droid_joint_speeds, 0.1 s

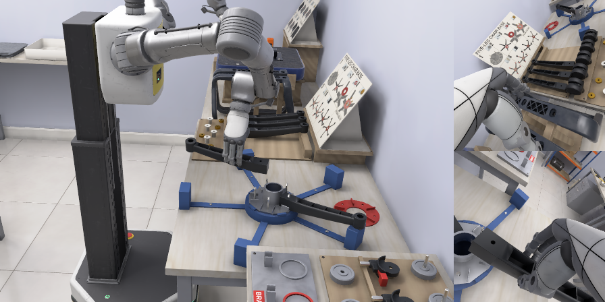R joints 101 59 -119 122 -88 78 0, 412 -258 951, 1 17 -99, -25 -95 -17, 28, tips 15 28 134, 25 71 135, 6 72 135, -11 71 132. L joints 49 131 -70 115 152 -45 -65, 365 580 1093, 0 0 -100, -77 64 0, 104, tips 9 10 133, 25 -112 135, 6 -113 135, -11 -113 131. Torso joints 758. Base. Camera 380 -1512 1620, 0 89 -46, 100 2 4

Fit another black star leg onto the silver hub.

[-0.13, 0.15, -0.18, 0.21, -0.69, -0.13, -0.38, 0.88, 0.000, 0.000, 0.000, 0.000, 0.000, 0.000, 0.000, 0.000, 0.000, 0.000, 0.000, 0.000, 0.00, -0.02, -0.01, -0.02, 0.00, -0.01, -0.01, 0.00, 0.000, 0.000, 0.000, 0.000, 0.000, 0.000, 0.000, 0.000, 0.000, 0.000, 0.000, 0.000, 0.000, 0.000, 0.000, 0.00]
